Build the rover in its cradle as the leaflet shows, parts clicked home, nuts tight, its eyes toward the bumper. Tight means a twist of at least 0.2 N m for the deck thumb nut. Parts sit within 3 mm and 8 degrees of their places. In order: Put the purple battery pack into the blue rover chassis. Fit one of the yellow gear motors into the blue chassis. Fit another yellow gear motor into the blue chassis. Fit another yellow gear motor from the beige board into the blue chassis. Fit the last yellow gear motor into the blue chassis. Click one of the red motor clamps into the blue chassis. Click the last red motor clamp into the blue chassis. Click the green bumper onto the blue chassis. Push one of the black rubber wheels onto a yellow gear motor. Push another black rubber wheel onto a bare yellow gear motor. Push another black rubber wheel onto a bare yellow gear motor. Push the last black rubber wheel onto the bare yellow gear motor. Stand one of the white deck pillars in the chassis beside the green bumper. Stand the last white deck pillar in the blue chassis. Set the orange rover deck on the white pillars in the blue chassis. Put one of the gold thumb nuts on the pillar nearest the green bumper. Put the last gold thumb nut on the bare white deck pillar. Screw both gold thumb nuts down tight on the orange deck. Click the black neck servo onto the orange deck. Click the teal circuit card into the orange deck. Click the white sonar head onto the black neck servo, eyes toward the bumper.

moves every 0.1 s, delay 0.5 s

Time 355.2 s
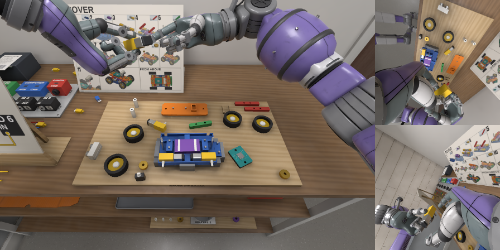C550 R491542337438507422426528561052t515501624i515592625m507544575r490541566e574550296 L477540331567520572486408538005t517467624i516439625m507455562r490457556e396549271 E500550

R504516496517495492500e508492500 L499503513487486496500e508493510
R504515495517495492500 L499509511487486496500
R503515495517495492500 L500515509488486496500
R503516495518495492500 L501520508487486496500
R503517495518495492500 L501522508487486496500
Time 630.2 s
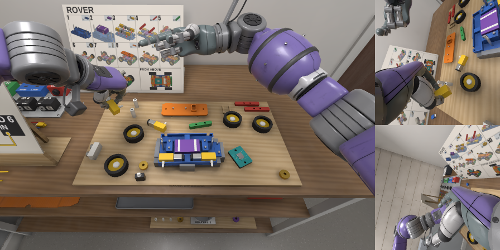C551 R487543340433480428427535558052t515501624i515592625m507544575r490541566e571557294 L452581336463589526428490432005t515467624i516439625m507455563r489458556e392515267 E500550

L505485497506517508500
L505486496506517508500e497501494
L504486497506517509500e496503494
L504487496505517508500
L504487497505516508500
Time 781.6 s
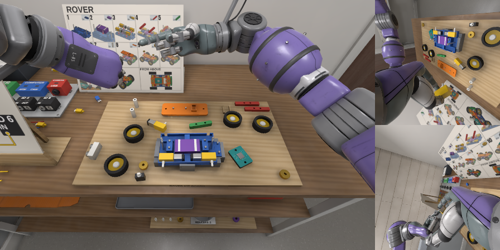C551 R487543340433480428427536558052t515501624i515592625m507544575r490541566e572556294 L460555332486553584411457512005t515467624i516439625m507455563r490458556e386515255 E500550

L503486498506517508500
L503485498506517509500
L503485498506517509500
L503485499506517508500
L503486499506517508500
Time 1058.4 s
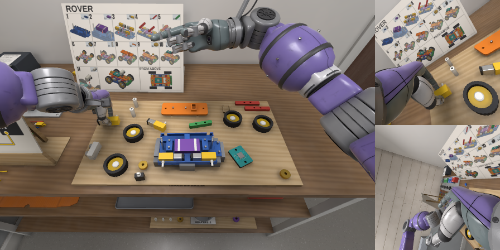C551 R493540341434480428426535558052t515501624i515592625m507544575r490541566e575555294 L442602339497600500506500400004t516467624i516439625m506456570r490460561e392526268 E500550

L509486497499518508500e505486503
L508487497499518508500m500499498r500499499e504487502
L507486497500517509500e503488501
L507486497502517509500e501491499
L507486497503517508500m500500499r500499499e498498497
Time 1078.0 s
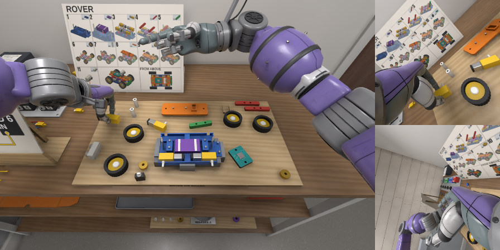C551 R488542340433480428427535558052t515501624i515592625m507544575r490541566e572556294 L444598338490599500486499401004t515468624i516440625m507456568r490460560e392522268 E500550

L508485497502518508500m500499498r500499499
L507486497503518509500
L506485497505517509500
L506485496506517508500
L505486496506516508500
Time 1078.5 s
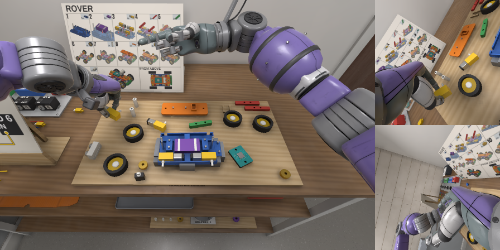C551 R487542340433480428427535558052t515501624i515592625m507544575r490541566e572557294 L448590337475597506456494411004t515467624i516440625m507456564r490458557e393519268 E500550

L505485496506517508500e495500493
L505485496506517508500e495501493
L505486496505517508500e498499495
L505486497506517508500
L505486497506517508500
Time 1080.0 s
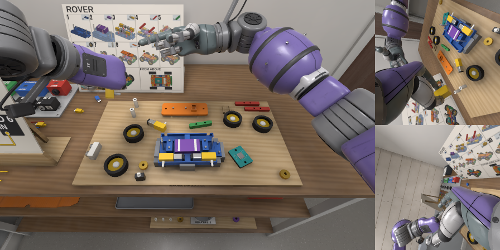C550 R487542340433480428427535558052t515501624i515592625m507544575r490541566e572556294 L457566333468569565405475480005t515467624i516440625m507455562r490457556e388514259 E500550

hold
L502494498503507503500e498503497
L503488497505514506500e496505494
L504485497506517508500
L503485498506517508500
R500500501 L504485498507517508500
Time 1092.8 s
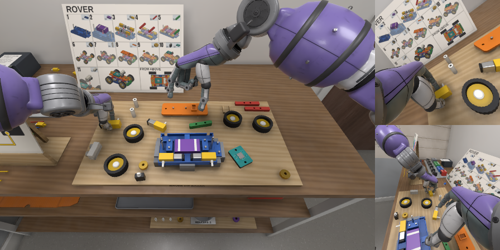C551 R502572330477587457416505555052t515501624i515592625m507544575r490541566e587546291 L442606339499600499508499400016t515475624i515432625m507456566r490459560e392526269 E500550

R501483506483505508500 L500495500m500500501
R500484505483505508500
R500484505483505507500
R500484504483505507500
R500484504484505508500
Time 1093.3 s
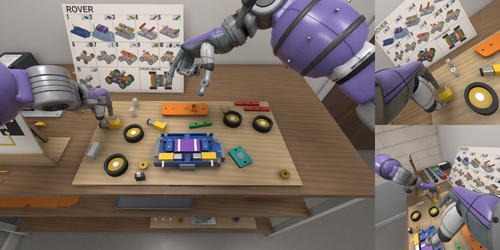C550 R502562332462566436420512559052t515501624i515592625m507544575r490541566e584546293 L442601339500600500507500400017t515475624i515430625m506457573r490460566e391524267 E500550

R500484504483505508500
R500483504483505507500
R500484503483505507500
R500484503483505508500
R500486504484505508500e502504498
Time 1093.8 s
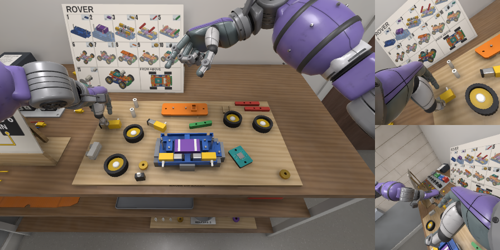C551 R501552334448538423424520561052t515501624i515592625m507544575r490541566e581548294 L442600339500600500507500400017t515476624i515430625m506457574r490460566e391524267 E500550

R499488505483505508500
R499492506483505507500
R498499507486504506500
R498503508489503505500e493515498
R499504505494502503500
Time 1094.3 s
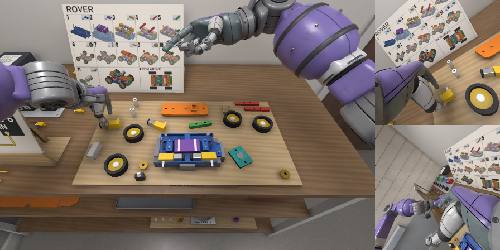C551 R501543336439510421426528561052t515501624i515592625m507544575r490541566e580550294 L442600339500600500507500400017t515476624i515430625m506457574r490460566e391524267 E500550

hold
hold
hold
L500508500
L500515500500499500500t500498500i499501500
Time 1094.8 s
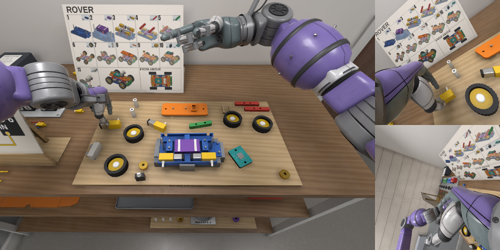C550 R500539340434482427427535558052t515501624i515592625m507544575r490541566e579554292 L442600339500600500507500400017t515476624i515430625m506457574r490460566e391524267 E500550

L500517500t500496500i499503500
L500515500
L500510500t500496500i500504500
L500503500t500497500i500504500
Lt500497500i500504500
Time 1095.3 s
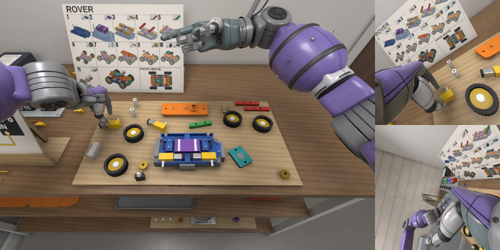C550 R500540340433480428427535558052t515501624i515592625m507544575r490541566e579556292 L442602339500600500508500400017t515476624i515430625m506457574r490460566e391526268 E500550

Lt500497500i500504500
Lt500497500i501504500
Lt500497500i501505500
R498500500 L500498500t501496499i501506499
R486502502 L501490499500503501500t501485495i502515494m500500498r500500498e500492499
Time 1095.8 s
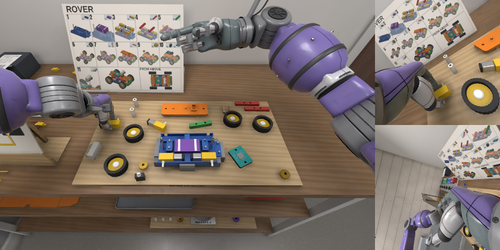C551 R500540340433480428427535558052t515501624i515592625m507544575r490541566e579556292 L442607339500600500508500400010t515470624i515435625m506457574r490460566e392528269 E500550

R473504504 L503481499500507503500t503475490i504524489m500500497r500500497e499486498
R469506501 L505480499499512505500t503473489i505525489m500500497
R474507497 L507483498499516507500t503473489i505525489m500500497r500500497
R486503497 L509484497499518508500m500500497r500500497e500495500
R495502498 L509486497499518509500m500500497e500498500
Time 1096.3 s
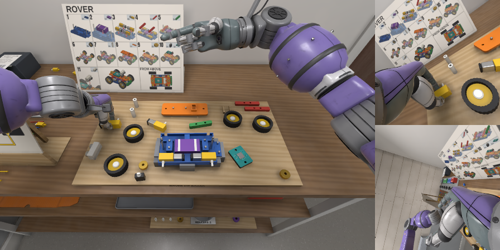C551 R499540340433480428427535558052t515501624i515592625m507544575r490541566e577555293 L442606339500600500508500400006t515469624i516438626m506457574r490460566e392527268 E500550

L509486497499518509500m500500497r500500497e502494501
L509486497499518508500
L509485497499518508500m500500497r500499497
L508485497500518509500
L508485497502518509500m500500497r500499498
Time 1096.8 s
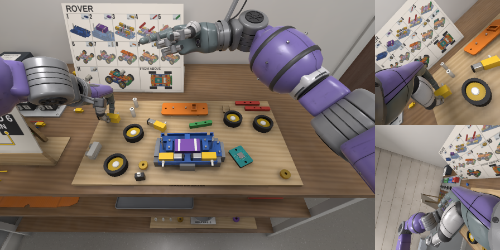C551 R487542340433480428427535558052t515501624i515592625m507544575r490541566e571557294 L445597338488599501483499401004t515467624i515439625m506456569r490460561e392522268 E500550

L507486496503517508500
L507485496504517508500
L506485496505517508500m500499499r500499499
L506485497506517508500
L505486497506517509500e495501494
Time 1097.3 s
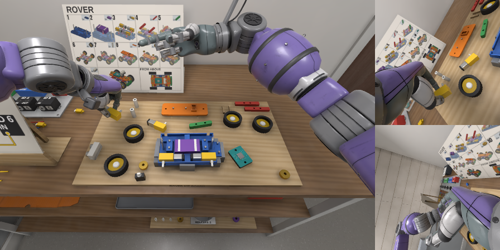C551 R487543340433480428427535558052t515501624i515592625m507544575r490541566e572557294 L448590337474596506453493412004t515467624i515439625m506456565r490459557e393518268 E500550

L505486496506517509500e496499494
L505486496506517508500
L505485496506517508500
L505486496505516508500
L505486497506517508500e495501493
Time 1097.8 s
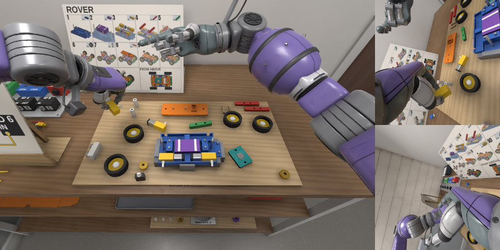C551 R487543340433480428427535558052t515501624i515592625m507544575r490541566e572557294 L452582336464590525429491430005t515467624i515439625m506455563r490458556e392516266 E500550

L505486497506517508500e494505493
L504486496506517508500e496501493
L504485496506517508500
L504485496506517508500
L504487497505516508500e497503495
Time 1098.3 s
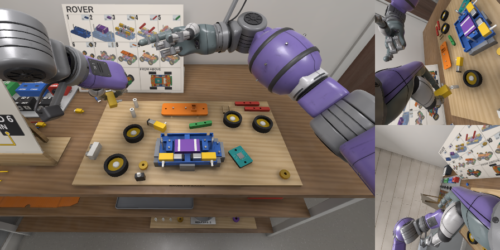C550 R487542340433480428427535558052t515501624i515592625m507544575r490541566e572557294 L454574334462581544414486451005t515467624i515439625m506455563r490458556e390514263 E500550

L502492499504510505500e498504497
L501497500e499503499
Le500500500
hold
L500499499500501501500
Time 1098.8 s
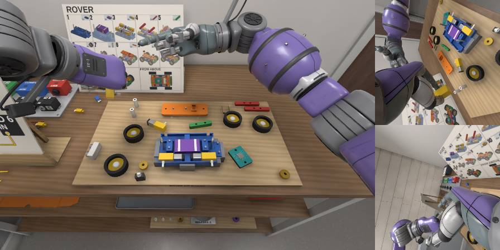C550 R487543340433480428427535558052t515501624i515592625m507544575r490541566e572557294 L457566333468569565405475480005t515467624i515439625m506455563r490458556e388514259 E500550

L501495498502507504500
L503489497505513507500
L504486497506516508500
L504485497506517508500
L503486498506517508500e497504495
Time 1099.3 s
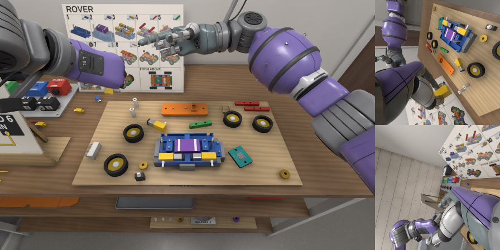C551 R487542340433480428427535558052t515501624i515592625m507544575r490541566e572557294 L457564333470566569405473485005t515467624i515439625m506455563r490458556e387515258 E500550

R500500501 L503485498506517508500e497506496
L503486498506517508500e498502496
L503485498506518509500e498497495
L503485497506518509500
L504486497506517508500
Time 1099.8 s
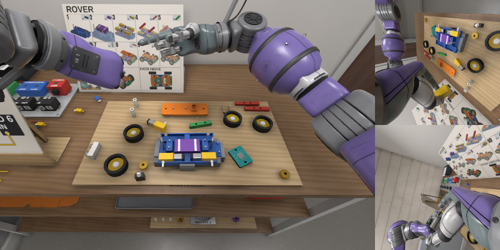C550 R487542340433480428427535558052t515501624i515592625m507544575r490541566e572557294 L459557332481557580408461505005t515467624i515439625m506455563r490458556e386514255 E500550

L504486498506516508500e499504500
L503486499506517508500e499504500
L502486499506517508500e500499499
L503484498506517508500
L503485498506517509500
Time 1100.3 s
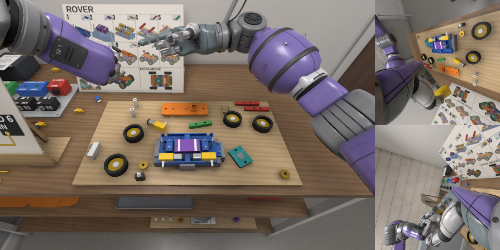C551 R487542340433480428427535558052t515501624i515592625m507544575r490541566e571557294 L462549331500546589420446528005t515467624i515439625m506455563r490458556e385514253 E500550

L504485499507518509500
L504487499507517508500
L504489499507517508500
L505492498507517507500
L507497498508516506500
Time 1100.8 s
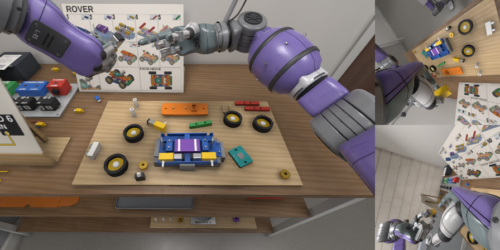C550 R487542340433480428427535558052t515501624i515592625m507544575r490541566e572557294 L464541330521538590440432543005t515467624i515439625m506455563r490458556e385514253 E500550

L508502497510516505500
L509506497510516505500
L510509497510516504500
L511509498510515503500e500503501
L513508505507511502500
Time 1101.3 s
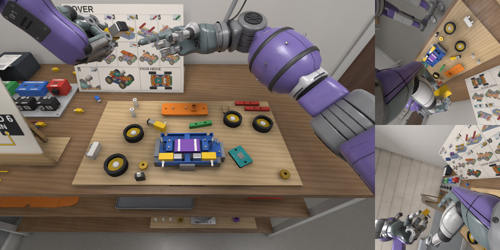C551 R487542340433480428427535558052t515501624i515592625m507544575r490541566e572557294 L467535329544531584465419548005t515467624i515439625m506455563r490458556e386514255 E500550

L515507511504506502500
R500501500 L511505509
hold
hold
hold
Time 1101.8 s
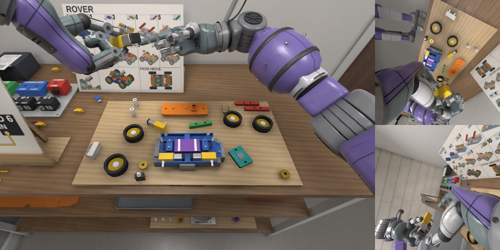C551 R487542340433480428427535558052t515501624i515592625m507544575r490541566e571557294 L473538328563521575483410540005t515467624i516439625m506455563r490458556e385516255 E500550

R504496497505498498500
R508492494511496495500
R509493493515495493500 L500500500
R508499494516495493500
R506506495517495493500
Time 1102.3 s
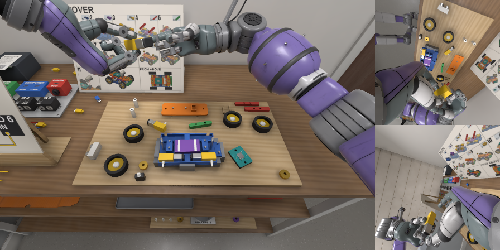C550 R487543340433480428427535558052t515501624i515592625m507544575r490541566e571557294 L477540331566520572486408538005t515467624i516439625m506455563r490458556e388516259 E500550

R505511495517495492500 L500499502499500500500
R504514496518495492500 L499495506496496499500
R504516496518495492500 L499491511492491497500
R504516496517495492500 L499492514489488496500
R504515496517495492500 L499495515488486496500
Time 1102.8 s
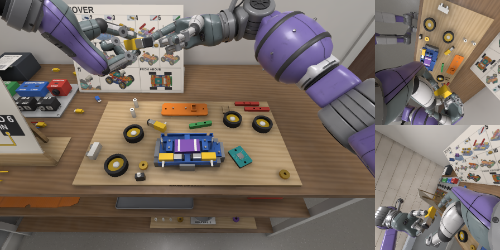C550 R491542337438503422426529560052t515501624i515592625m507544575r490541566e574551296 L477540331566520572486408538005t515467624i516439625m506455563r490458556e387516259 E500550

R503515495517495493500 L499503513488486497500
R503516495517495492500e509495499 L499510511487486497500e508493511
R503517495517495492500e509494498 L500516509487486496500e509495508
R503516495518495492500 L500519508487485496500
R503515495517495493500 L500521507488486496500
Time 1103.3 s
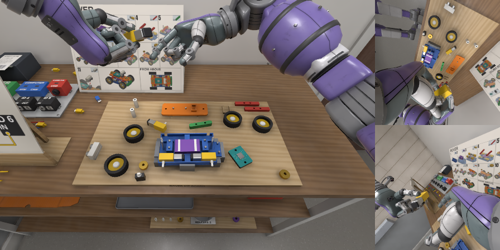C551 R494551335447536423424521562052t515501624i515592625m507544575r490541566e575548296 L476538335558527577477415547005t515467624i516439625m506455563r490458556e391513263 E500550

R503516495517495493500 L500522507488486496500
R504517495517495492500 L500522508487486496500
R504517494517495492500 L500521508487486497500
R503516494517495492500 L500521508487486497500
R503517494517495492500 L500522508487486496500e509500510
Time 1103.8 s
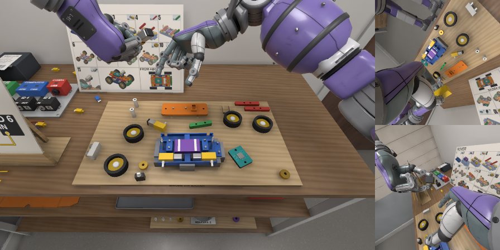C550 R496560333461565435421512560052t515501624i515592625m507544575r490541566e580547295 L475545341539542582458429557005t515467624i516439625m506455563r490458556e395511268 E500550

R503517493517495492500 L500522508487486496500
R504517493517495493500 L500520508488486496500
R504517493517495493500e511498494 L500521508488486496500
R505517493517495492500 L500521509488486497500
R505517492517495492500 L500521509487486497500
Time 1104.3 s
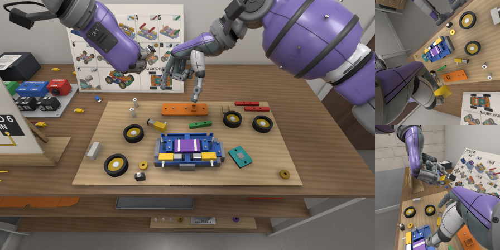C550 R498570330477587456416506555052t515501624i515592625m507544575r490541566e585547293 L474557345522559578439446558005t515467624i516439625m506455563r490458556e399512274 E500550

R505517492516495493500 L500522508487486496500
R504518494512496495500 L499521509488486496500
R502518496508498497500 L499522509488486496500
R501513498504499498500 L499522509487486496500
L500522509487486496500e512508512
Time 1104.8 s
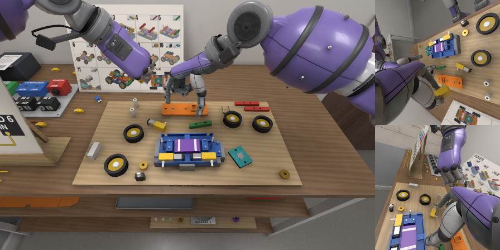C550 R501578328491598481413502549052t515501624i515592625m507544575r490541566e589546290 L474568349509573568423462552005t515467624i516439625m506455563r490458556e403514278 E500550

L499521510488486496500
L499521510488486497500
L499521510487486497500
L498521511487486496500
L498522513488485496500
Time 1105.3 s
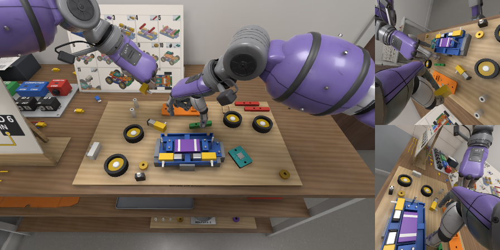C551 R503587326500600500410500544052t515501624i515592625m507544575r490541566e592549288 L473581353500588547409480536005t515467624i516439625m506455563r490458556e409520285 E500550

L498521513488486496500
L499520513488486496500
L498521512488486497500
L498521509491490498500
L499520506495493498500e514513506
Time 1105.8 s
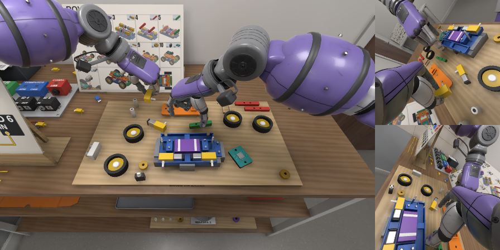C551 R503587326500600500410500544052t515501624i515592625m507544575r490541566e592549288 L472592357497597525401493514005t515467624i516439625m506455563r490458556e417527291 E500550

L500514503498497499500
L500505501
L499500500500500500500
hold
hold
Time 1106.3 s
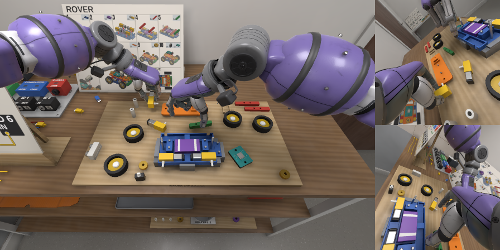C551 R503587326500600500410500544052t515501624i515592625m507544575r490541566e592549288 L472603362499600505400499493005t515467624i516439625m506455563r490458556e426537295 E500550

L502489499500496500500
L505478496500492500500
L507475493500487500500
L508480490500483500500
L506483488500480500500e480470489
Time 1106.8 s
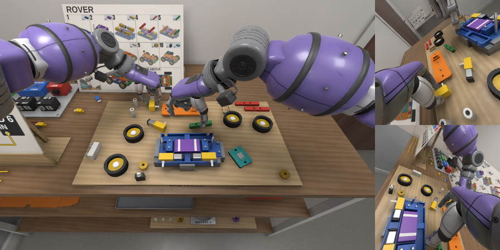C550 R503587326500600500410500544052t515501624i515592625m507544575r490541566e592549288 L471606363500600503400500491005t515467624i516439625m506455563r490458556e427537295 E500550

L502486487500480499500e483467488
L495490486500480499500e482473487
L490492486500480500500e482479485
L485496485499480500500e482482484
L483497485499480499500e483485484
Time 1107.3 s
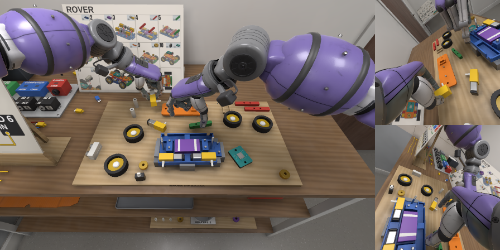C551 R503587326500600500410500544052t515501624i515592625m507544575r490541566e592549288 L474596360498600503404500471005t515467624i516439625m506455563r490458556e417525291 E500550

L481497485500480499500e483486483
L481499485500480500500e483491483
L481499487500480500500e483497484
L480502488499479500500e481507484
L480504490500480500500e481515485
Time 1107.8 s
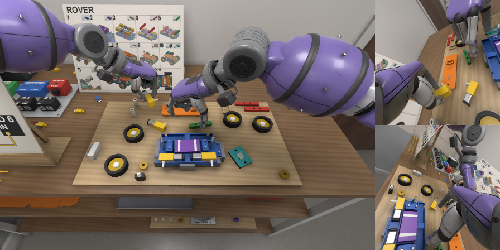C551 R503587326500600500410500544052t515501624i515592625m507544575r490541566e592549288 L470593352498600502421500439005t515467624i516439625m506455563r490458556e408514283 E500550

L480508491500480500500e481522486
L480510493500480500500
L480512495500480500500
L480514494500480500500
L480512495500480500500
